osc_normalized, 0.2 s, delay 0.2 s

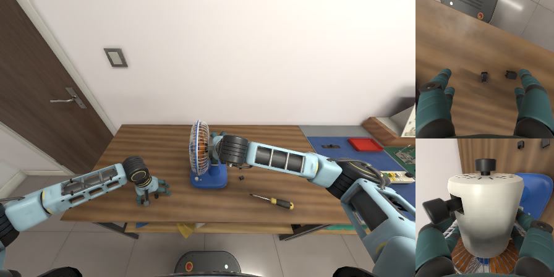R 499 -39 235, 65 13 -75, -76 1 -65, 81, tips 19 -47 131, 19 50 131, -19 50 132, -19 -47 132. L 376 242 52, 0 1 -100, -33 94 1, 112, tips 19 65 132, 19 -65 131, -19 -64 131, -19 65 132. Base. Head 0 47. Camera 134 -2 681, 68 0 -73, 0 -100 0

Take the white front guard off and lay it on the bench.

[0.000, 0.000, 0.000, 0.000, 0.000, 0.000, -0.19, 0.000, 0.000, 0.000, 0.000, 0.000, 0.000, 0.000, 0.000, 0.000, 0.000, 0.000, 0.000, 0.094, -0.099, 0.137, -0.301, 0.030, 0.236, -0.64, 0.000, -0.077, 0.001, 0.000, 0.080, 0.002, 0.000, 0.080, 0.002, 0.000, -0.074, 0.002, 0.000, 0.000, 0.000, 0.000, 0.000]
